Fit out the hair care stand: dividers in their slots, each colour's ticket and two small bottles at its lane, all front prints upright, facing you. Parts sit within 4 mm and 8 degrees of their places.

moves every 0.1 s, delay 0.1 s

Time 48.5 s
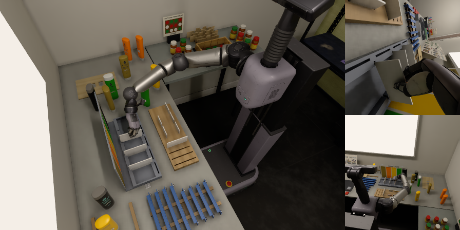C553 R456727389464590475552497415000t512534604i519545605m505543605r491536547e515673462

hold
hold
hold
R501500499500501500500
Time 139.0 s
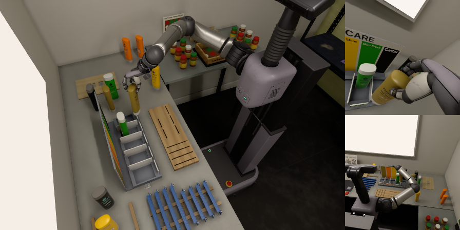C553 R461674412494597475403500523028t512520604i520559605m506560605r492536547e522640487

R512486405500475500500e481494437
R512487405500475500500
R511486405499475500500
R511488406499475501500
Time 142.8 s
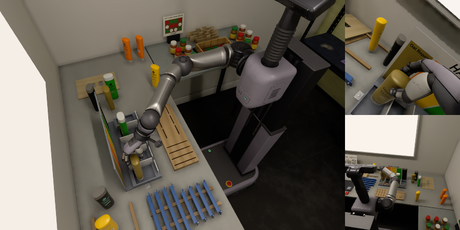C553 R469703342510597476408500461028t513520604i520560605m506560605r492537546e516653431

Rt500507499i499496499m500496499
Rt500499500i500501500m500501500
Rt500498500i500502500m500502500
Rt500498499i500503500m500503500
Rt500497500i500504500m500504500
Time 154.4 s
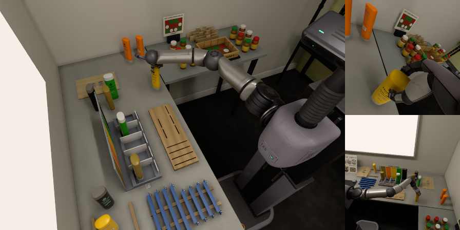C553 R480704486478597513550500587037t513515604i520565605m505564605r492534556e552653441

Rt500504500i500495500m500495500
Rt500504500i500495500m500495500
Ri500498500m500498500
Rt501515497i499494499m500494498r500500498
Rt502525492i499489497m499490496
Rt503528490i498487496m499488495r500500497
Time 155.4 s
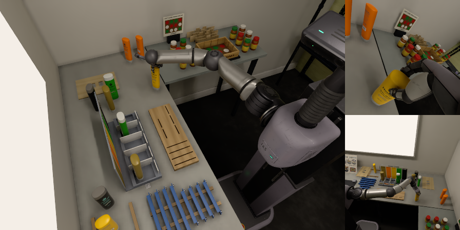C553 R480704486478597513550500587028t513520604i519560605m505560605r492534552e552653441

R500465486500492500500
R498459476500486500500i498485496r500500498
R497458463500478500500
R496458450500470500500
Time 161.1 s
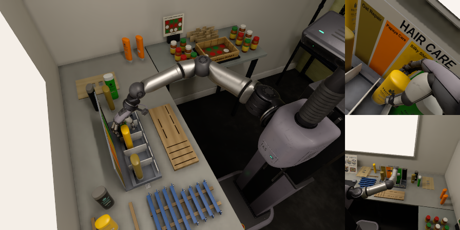C553 R453702378510597477409500459058t512503605i519574606m505574606r492534553e537650427

R501494500t500501500r500500501
R501485500
R501468500
R501448499
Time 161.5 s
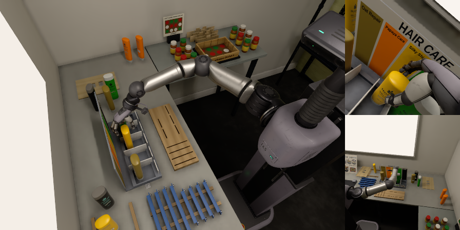C553 R453700378510597477409500460058t512504605i519575606m505574606r492534555e538649427

R501431499e501485499
R501421499e500481496
R502425499
R502439499
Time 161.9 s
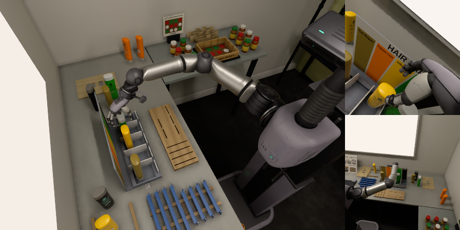C553 R453681378510597477409500460058t512504605i519575606m505575606r492534555e538645427

R502458499
hold
R501488499
hold
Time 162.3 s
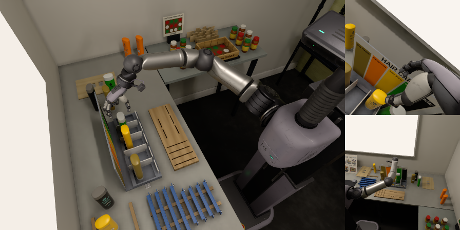C553 R453668378510597477409500460058t512504605i519575606m505575606r492534555e538640426

hold
hold
hold
B500504500
B500516500
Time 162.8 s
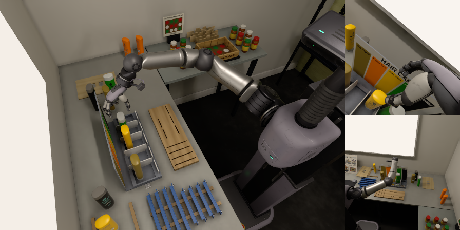C553 R453667378510597477409500459058t512504605i519575606m505575606r492534555e538640425

B500532500
R503498495 B500546501
B500553501
B500552501
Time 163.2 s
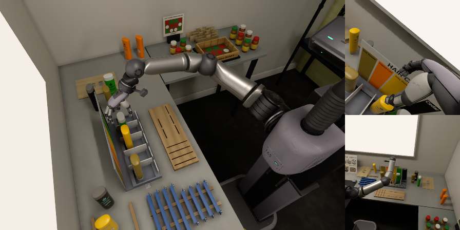C553 R457667368511597476409500459058t512504605i519575606m505575606r492534555e542640415

B500544501
B500529500
B501513500
B507507500
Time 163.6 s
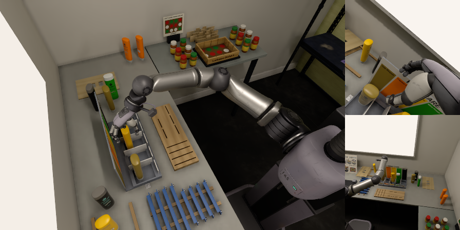C553 R466667348510597477409500459058t512504605i519575606m505575606r492534555e549640397

B517513501
B529525500
B537534501
B543540501
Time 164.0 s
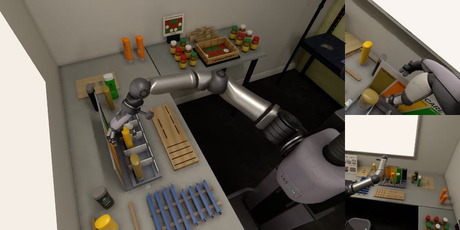C553 R462667345510596476409500459058t512504605i519575606m505575606r492534555e546640390

B544541501
B542539501
B536534501
B528526501
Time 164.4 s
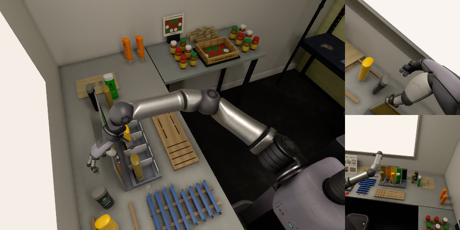C553 R450667316511597477409500459058t512504605i519575606m505575606r492534555e533640362

B517516500
hold
hold
hold
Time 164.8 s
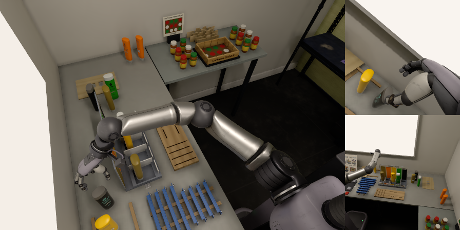C553 R447667308511597477409500459058t512504605i519575606m505575606r492534555e531640357

hold
hold
hold
hold
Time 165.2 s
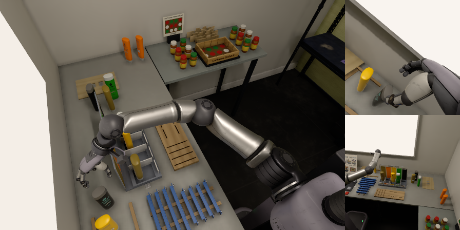C553 R447667309511597477409500459058t512504605i519575606m505575606r492534555e531640357

hold
R502506493502498501500
R502514484504496502500
R502529469508492504500
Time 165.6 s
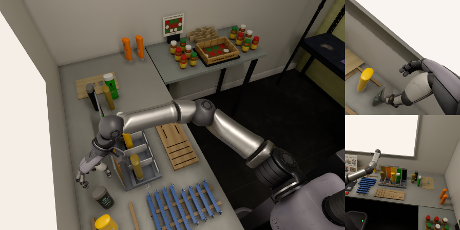C553 R447667309510597477409500459058t512504605i519575606m505575606r492534555e531640357

R502543456511488506500
R502553447513486508500
R503556444514485509500
R503548452512487508500
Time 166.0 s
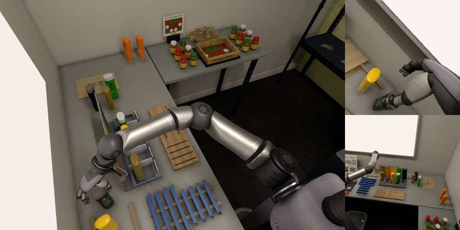C553 R447681296506599490415500448058t512504605i519575606m505575606r492534555e527641351

R504536463509490506500
R503521478505493504500
hold
hold
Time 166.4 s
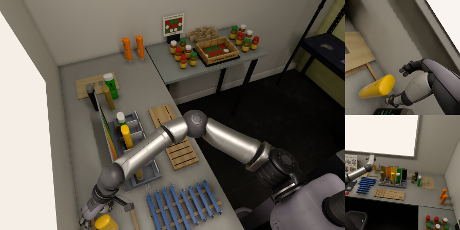C553 R448692286501600499420500440058t512504605i519575606m505575606r492534555e524642347

hold
hold
R500506498500499500500t500497500i500503500m500503500e499507500
R500514498500498500500
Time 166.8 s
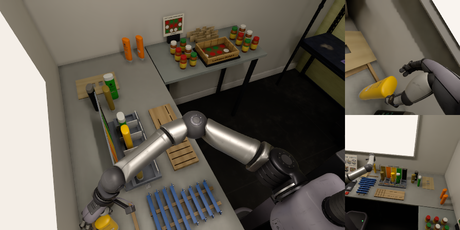C553 R448693285500600500421500438058t512504605i519575606m505575606r492534555e524642346

R500521498501498500500
R500524499
R501523499
R501521499
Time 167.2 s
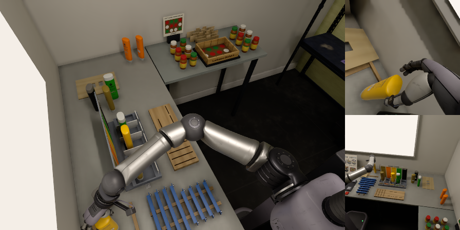C553 R447699285500600500423500437063t512501605i520577606m505577606r492534555e523645346

R501514499
hold
hold
hold
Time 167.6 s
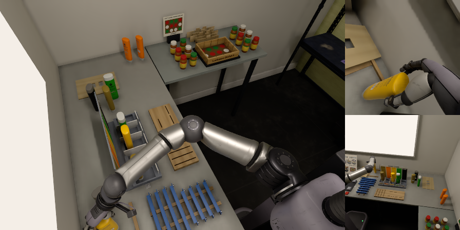C553 R447704285500600500423500437064t512501605i520577606m505577606r492534555e523647345

hold
Rt500502500i500497500m500496500
Rt500503500m500495500
Rt500503500i500497500
Rt500503500i500497500m500495500
Rt500503500i500497500m500495500
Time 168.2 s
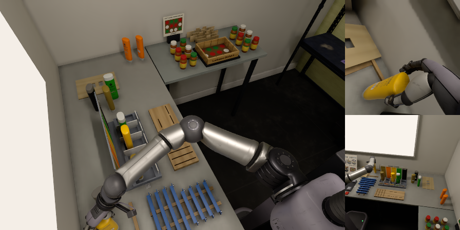C553 R447704285500600500423500437057t513504605i519574606m505573606r492534555e522647345

Rt500503500i500496500m500495500
Rt500503500m500495500
Rt500499500i500496500m500499500
Ri500496500
Ri500496500
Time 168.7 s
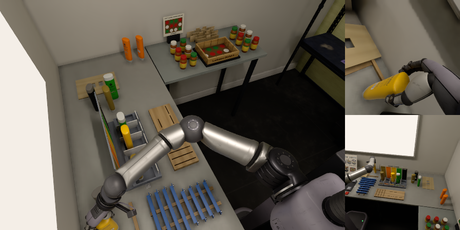C553 R447704285500600500423500437051t513505605i519570606m505568606r492534555e523647345

Rt500499500i500495500
Ri500498500
Rt500510500i500496499m500494499r500500499
Rt501523498i500491498m500489497r500500498
R501498500t502531495i499487497m500486496r500500497
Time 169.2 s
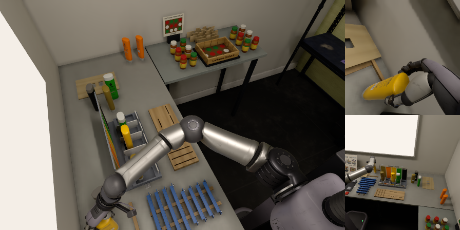C553 R447704285500600500423500437050t513504605i520566606m505567606r492534555e522647345

R501493500
R501486500t502530494i498485497m500484495r500500498
R501473499r500500498
R502460499r500500498
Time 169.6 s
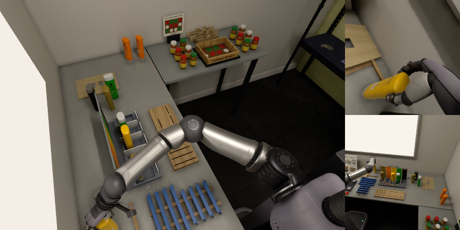C553 R447703285500600501423500437045t513508605i520564605m505566605r492534552e523646345

R502443499r500500498
R502430499e504479499
R502417499r500500498e503477495
R502409499
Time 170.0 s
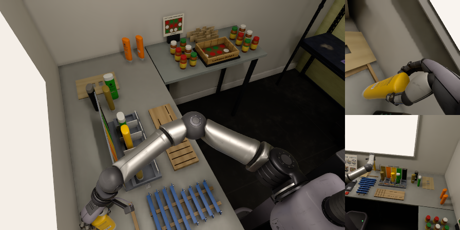C553 R447689285500600501423500437045t513508605i520564605m505566605r492534550e524641346

R502404499
R502403500r500501499
R503406504500502500500
R505413511500506500500
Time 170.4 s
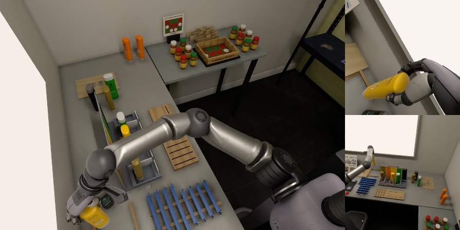C553 R447661285500600501423500437045t513508605i520564605m505566605r492534548e524632341

R507425523500513500500e510472489
R509438535500519501500r500501499e512478502
R512455551500528501500
R513470564500535500500
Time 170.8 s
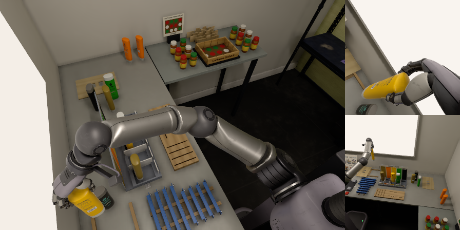C553 R448637290500600500417500445045t513508605i520564605m505566605r492535548e527623337

R516484577500543500500
R517493586500548500500
R519499591500551500500e525507543
R519501593500552500500e522509537
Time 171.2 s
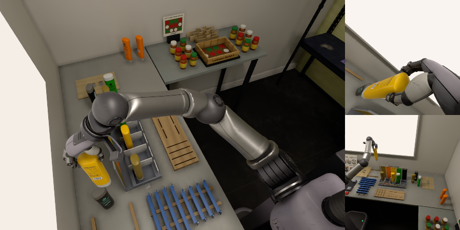C553 R452630312500600500402500483045t513508605i520564605m505566605r492536547e533620348

R519503594500552500500e518511531
R518503594501552500500e515509524
R518504594501552500500e512509519
R518505592501551500500
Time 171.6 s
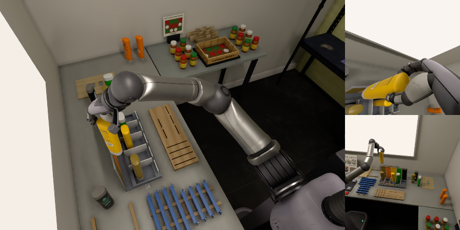C553 R457631341500600499407500536045t513508605i520564605m505566605r492536547e540623359

R517511585501548500500
R516520576501543500500
R513534563501536499500t500528494r500501500
R511547550501528499500
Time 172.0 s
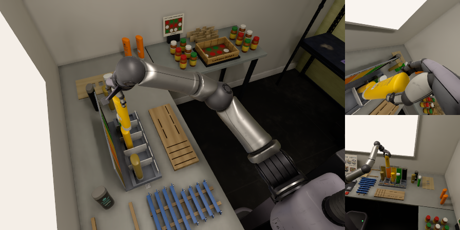C553 R461634368500600499437500578045t513508605i520564605m505566605r492536547e542626363

R508562534501519500500
R505574521501512500500
R503580510
R502579503500503500500
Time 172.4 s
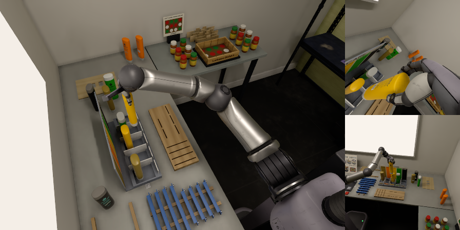C553 R463651382500600500459500591045t512507604i520564605m505566605r492537547e544634369

R502571500
R502559499t503529495m500484496
R502544499
R502530499
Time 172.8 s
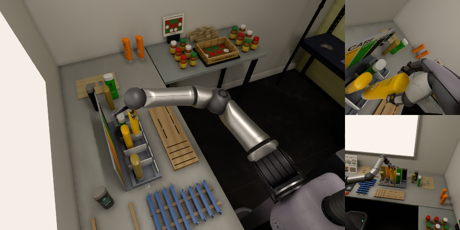C553 R464675383500600500461500592045t512507604i520564605m505566605r492537547e547644373

R502517498
hold
R501502499
hold
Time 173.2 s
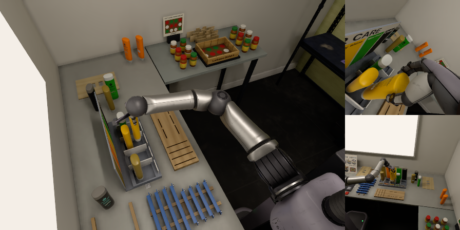C553 R464683383500600500461500592045t513507605i520563605m505565605r492537547e548647374

hold
hold
R501504499
R501510499500499500500
